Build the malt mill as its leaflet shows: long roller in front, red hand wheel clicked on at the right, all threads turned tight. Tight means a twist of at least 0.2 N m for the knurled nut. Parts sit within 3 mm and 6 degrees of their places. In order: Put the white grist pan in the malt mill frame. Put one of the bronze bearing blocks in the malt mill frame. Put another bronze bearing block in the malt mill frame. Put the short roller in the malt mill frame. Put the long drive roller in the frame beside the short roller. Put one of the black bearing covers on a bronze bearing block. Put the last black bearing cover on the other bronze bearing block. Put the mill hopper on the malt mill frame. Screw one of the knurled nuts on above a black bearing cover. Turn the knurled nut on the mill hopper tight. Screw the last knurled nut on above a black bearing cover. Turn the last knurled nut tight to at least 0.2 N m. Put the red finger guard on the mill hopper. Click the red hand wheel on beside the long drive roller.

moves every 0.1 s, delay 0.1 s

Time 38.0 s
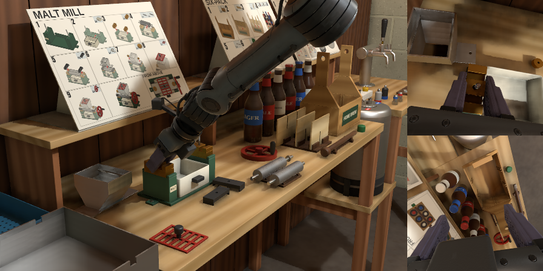C518 R610542712497600500565502424094e676436701 L468611540448576538560500580030e545513466

L500501500500500500514
hold
hold
hold
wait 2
L500487500501499500495
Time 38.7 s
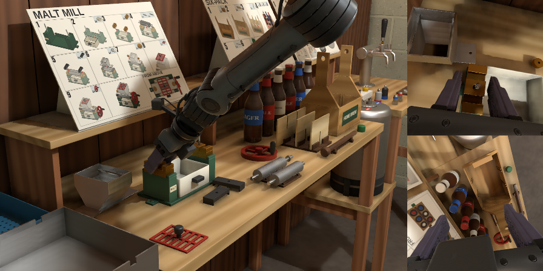C518 R610542711497600500565502424094e676436701 L468611540448576538560500580044e545514466

L503473500502496498500e500484488
L513466499504489494500
L527467502506483491500
L540478506507481490500
L547491509508480490500
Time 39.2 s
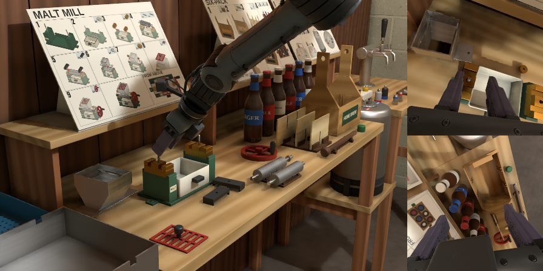C518 R610542711497600500565502424094e676436701 L476596540449579534543489590039e547503458

L551502512508480490500
L550507514508480490500
L549511516508480489500
L549513517507480489500e536528508
L548514518507480490500
